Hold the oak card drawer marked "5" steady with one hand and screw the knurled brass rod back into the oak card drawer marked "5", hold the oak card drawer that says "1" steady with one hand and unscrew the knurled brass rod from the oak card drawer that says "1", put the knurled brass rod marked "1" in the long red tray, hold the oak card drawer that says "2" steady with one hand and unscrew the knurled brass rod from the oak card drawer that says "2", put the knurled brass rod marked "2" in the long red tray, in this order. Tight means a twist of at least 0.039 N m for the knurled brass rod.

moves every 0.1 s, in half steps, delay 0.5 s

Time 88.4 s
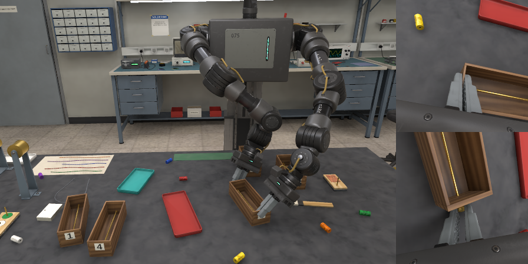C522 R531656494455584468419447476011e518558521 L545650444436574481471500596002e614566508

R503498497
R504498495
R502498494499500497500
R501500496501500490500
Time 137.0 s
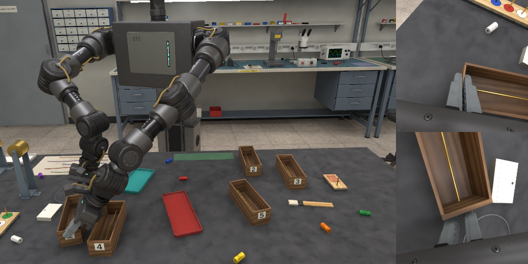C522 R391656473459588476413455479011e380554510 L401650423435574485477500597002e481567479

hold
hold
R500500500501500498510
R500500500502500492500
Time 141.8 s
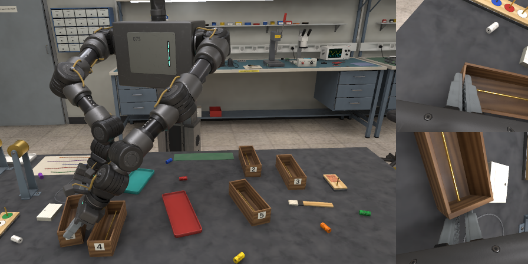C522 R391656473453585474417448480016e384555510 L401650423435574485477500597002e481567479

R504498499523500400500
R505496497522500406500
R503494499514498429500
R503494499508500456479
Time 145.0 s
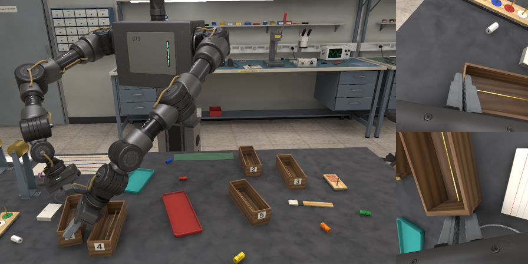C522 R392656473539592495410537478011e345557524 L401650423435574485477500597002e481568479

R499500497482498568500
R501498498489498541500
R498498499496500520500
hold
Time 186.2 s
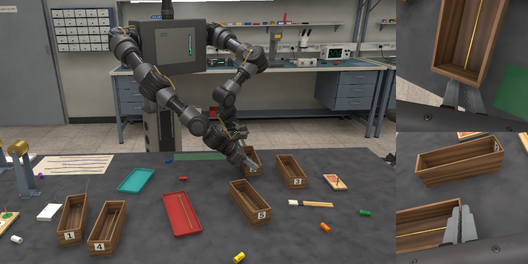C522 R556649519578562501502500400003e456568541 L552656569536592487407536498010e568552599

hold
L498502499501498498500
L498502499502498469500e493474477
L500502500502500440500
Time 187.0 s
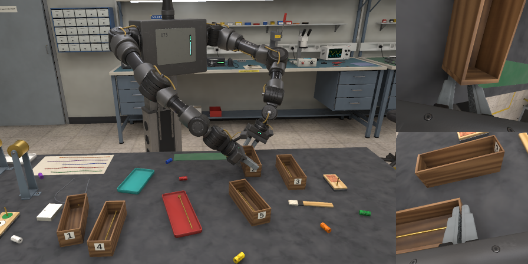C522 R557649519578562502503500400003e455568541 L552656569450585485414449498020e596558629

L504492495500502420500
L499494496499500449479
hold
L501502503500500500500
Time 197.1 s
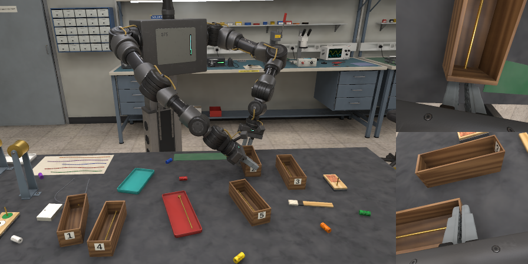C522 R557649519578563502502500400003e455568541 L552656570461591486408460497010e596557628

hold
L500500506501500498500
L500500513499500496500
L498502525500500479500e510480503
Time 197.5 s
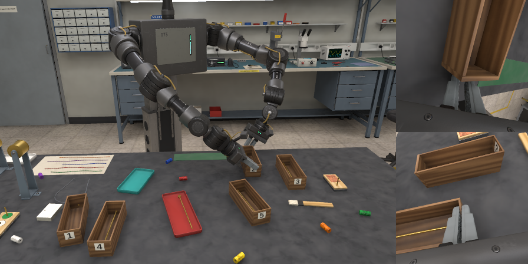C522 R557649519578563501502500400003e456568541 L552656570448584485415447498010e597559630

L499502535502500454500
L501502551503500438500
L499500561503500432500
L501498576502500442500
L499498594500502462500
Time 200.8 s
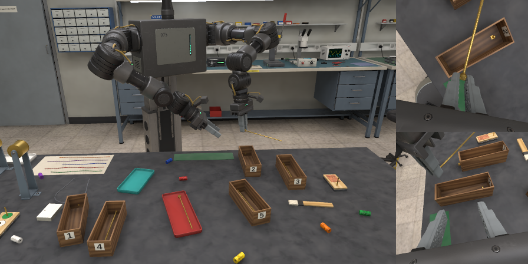C522 R519620542578563502503499400059e417540520 L547622553511599492436501423010e575527601

B502500493
B506500481
R498500499 B510500467
B513499455
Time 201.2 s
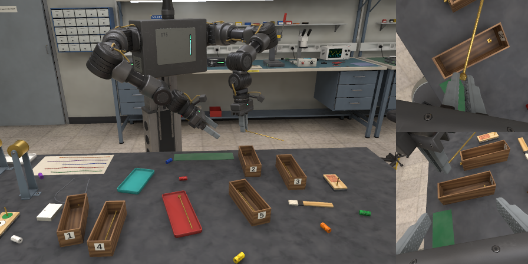C522 R518619544578563502502500400110e416540519 L547622551511599492438500422010e574527600

B516499443
R497500497 L494500498 B519499434
B521499429
R498500499 B522499426
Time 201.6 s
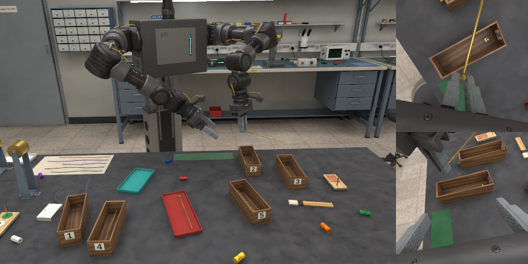C522 R516619542578563500500500400110e413540519 L545622549511599491436500423010e573527596

B522498423
B521498426
B521499430
B519499439
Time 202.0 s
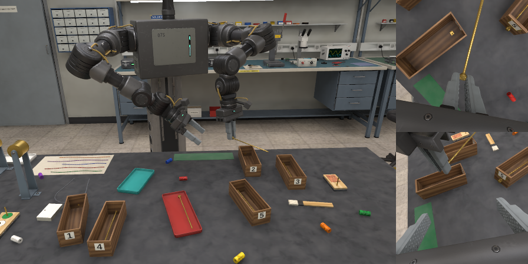C522 R498619527577563487484500401110e393540522 L529622529509599490424500435010e563527572

B516499446
B512499456
L502498501 B508499471
R503498503 L504498501 B505500484
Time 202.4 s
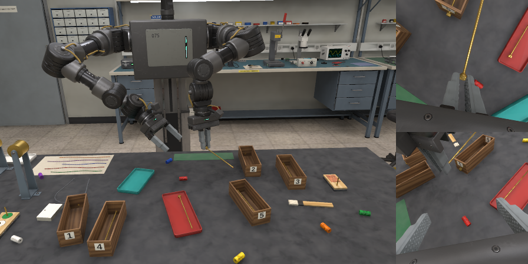C522 R471619512572563471462500407110e367540531 L501622507507599488412500453010e544528541

R506498502 L506498502
hold
hold
hold
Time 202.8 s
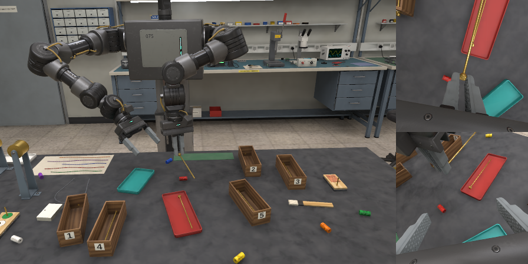C522 R449619505566563460448500415110e350540541 L478622496505599487405500468010e527528522

hold
L496510492
L497522482
L495546465
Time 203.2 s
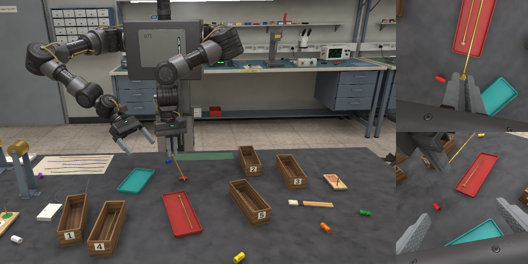C522 R446619505565563458445500416110e348540543 L475622494504599487404500471010e524528519

L491564451
L487578443
L487576443498502499500
L491560455
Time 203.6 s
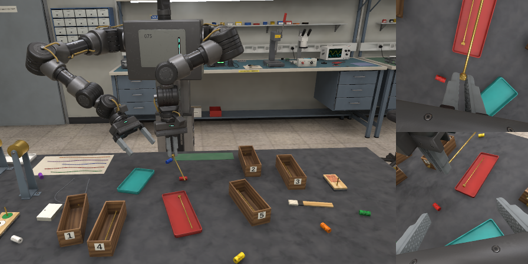C522 R446619505565563458445500416110e348540543 L474623494504599487404500471010e523528519

L495538471
L496518486
hold
hold
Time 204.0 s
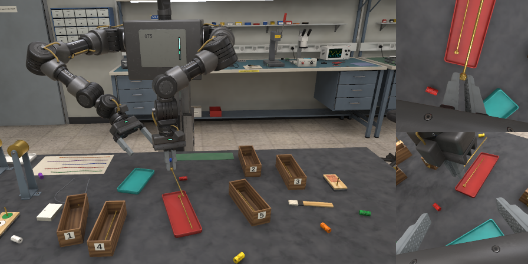C522 R446619505565563458445500416110e348540542 L473634485504599488404500471010e517536520

hold
L502514501
L503530503502500501500
L503556505504500501500
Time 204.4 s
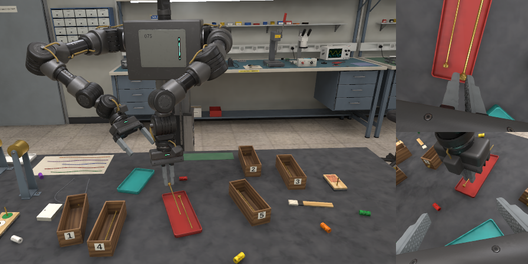C522 R446619504565563458445500416110e348540543 L471643479504599487404500472010e510544521

L503570505
L501564503
L499542502
L500520500
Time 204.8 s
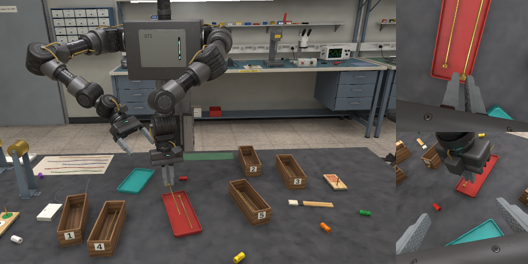C522 R446619505565563458445500416110e348540543 L471643479504599487404500472010e509544521

L499508502499502502510
L500500500500502500508
L500500500502500501500
L500500500
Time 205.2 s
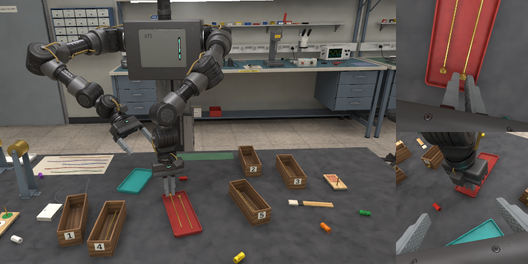C522 R446619504565563458445500416110e348540543 L472655480504599489404501472010e506553524

L500498500
L500486500
L500468500
L500444500
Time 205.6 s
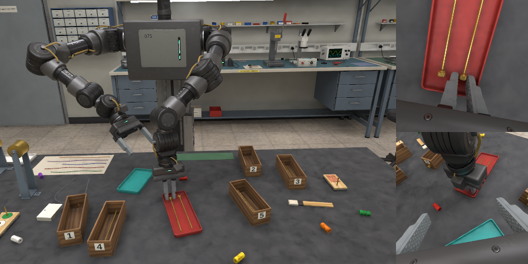C522 R446619505565563458445500416110e348540543 L472658480503599488404500472021e505555525

L502424501
L502396501e531418481
L502376501
L500370500
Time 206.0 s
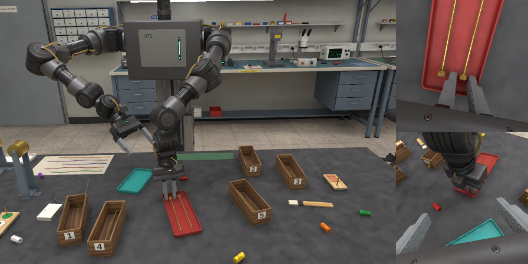C522 R446619505565563458445500416110e348540543 L472657480503599489404500472018e505555524

L500380500500500500540
L499414502500500500540
L500442500500500500540
L500474500503500499540
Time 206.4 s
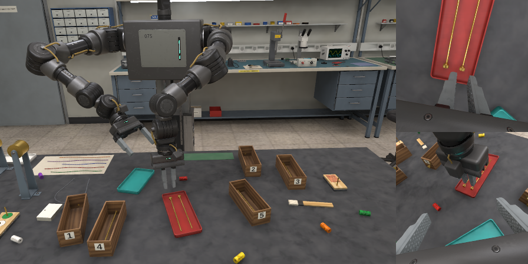C522 R446619504565563458445500416110e348540543 L472643480503599489404500472018e511544521

L500490500503500499540
L500500500500500500540
L500500500500500500534
hold
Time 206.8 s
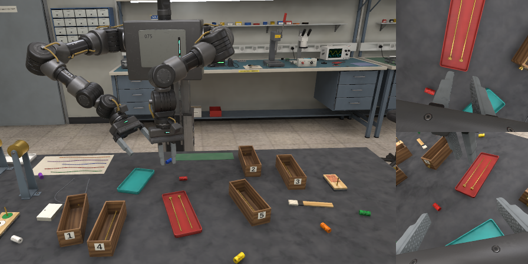C522 R446619505565563458445500416110e348540543 L472620480503599488404500472035e516528520

hold
hold
hold
hold
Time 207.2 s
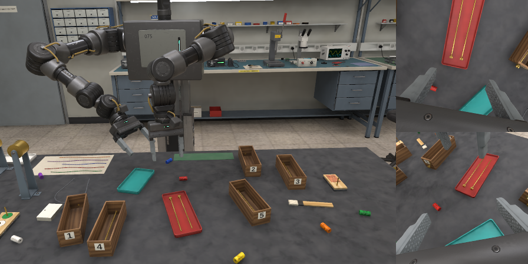C522 R446619504565563458445500416110e348540543 L472617480503599489404500472090e516526520

hold
hold
hold
hold
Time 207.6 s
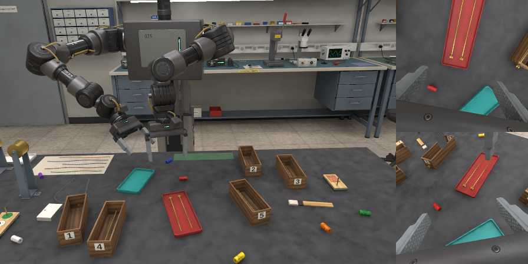C522 R446619505565563458445500416110e348540543 L472617480504599489404500472109e515526520

hold
hold
hold
hold
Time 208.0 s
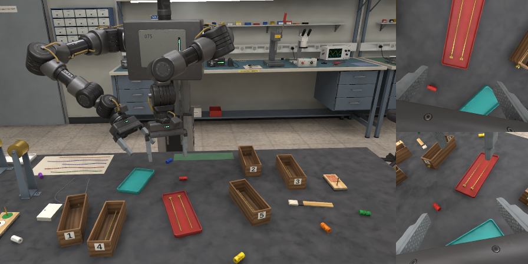C522 R446619505565563458445500416110e348540543 L472617480504599489404500472109e515526520

hold
hold
hold
hold
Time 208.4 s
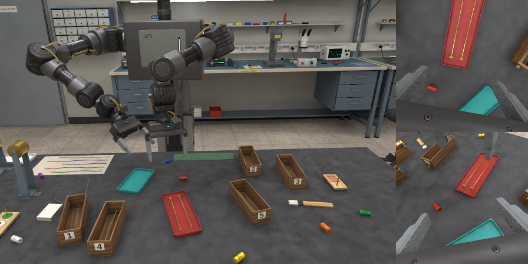C522 R446619505565563458445500416110e348540543 L472617480504599489404500472109e515526520

done
